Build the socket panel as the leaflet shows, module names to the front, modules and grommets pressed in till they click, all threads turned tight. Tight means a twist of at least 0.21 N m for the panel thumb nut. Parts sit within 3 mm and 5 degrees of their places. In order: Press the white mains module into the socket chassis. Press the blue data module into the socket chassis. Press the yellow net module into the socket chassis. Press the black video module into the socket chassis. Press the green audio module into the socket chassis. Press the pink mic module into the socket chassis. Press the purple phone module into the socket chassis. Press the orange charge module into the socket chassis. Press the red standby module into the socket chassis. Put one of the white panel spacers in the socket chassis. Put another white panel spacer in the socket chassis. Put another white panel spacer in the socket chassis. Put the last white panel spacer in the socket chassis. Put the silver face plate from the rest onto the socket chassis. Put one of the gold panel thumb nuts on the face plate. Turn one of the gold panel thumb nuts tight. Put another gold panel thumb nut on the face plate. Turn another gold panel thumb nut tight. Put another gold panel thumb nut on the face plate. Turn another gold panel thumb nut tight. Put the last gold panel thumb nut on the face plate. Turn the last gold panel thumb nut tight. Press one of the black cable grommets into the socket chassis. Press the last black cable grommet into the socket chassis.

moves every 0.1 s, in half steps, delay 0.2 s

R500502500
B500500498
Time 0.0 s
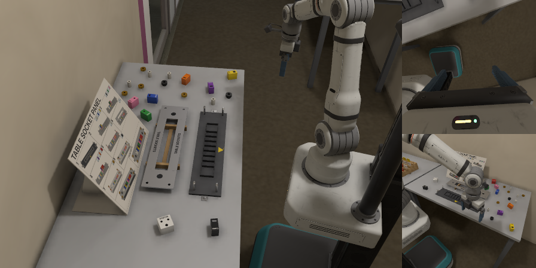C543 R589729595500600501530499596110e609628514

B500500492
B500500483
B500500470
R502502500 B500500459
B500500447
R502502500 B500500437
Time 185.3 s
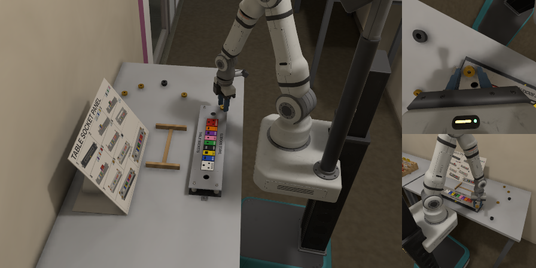C543 R529772584500600501542501409039e562631554

R453484541500410500500
R435494553500398500500
R426504560500396500500
R424510561500396500500
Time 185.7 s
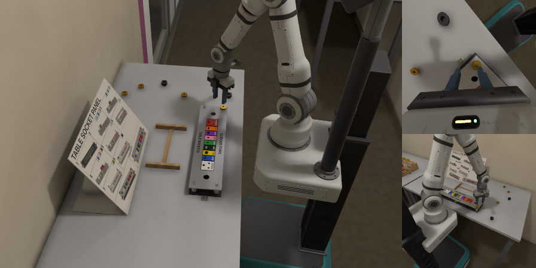C543 R521766590499600501582501442046e560632555

R424514563500396500500
R424518563500394500500
R424524563500394500500
R426528562500396500500
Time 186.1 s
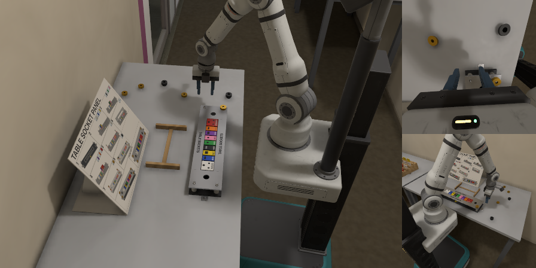C543 R506768603499600501599500513046e550640564

R430530558500398502500
R442530549500406502500
R457532537500418500500
R471528523502438500500
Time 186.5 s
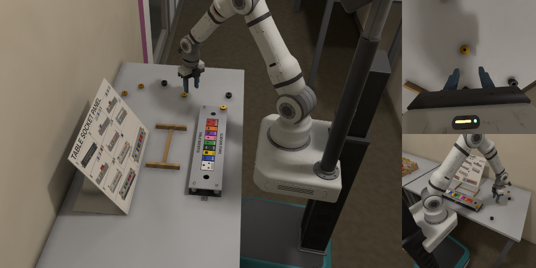C543 R491773615499600500565500576046e539650573

R485520510502460502500
R496512503500478502500
hold
hold
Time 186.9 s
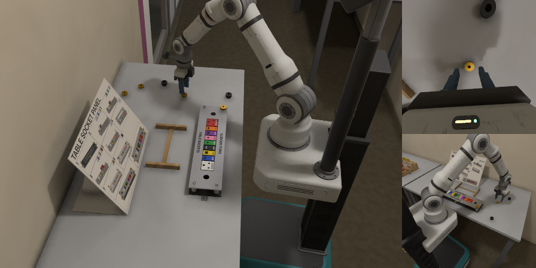C543 R485778619499600500531500595046e536654576

hold
R500514500502500500500
R500526500
R500534500
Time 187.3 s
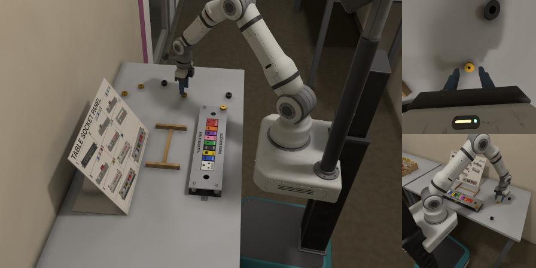C543 R486778619499600500529500596046e535654577

R502532500500502500460
R500524500500502500460
R500514500500500500460
R500506500500500500464
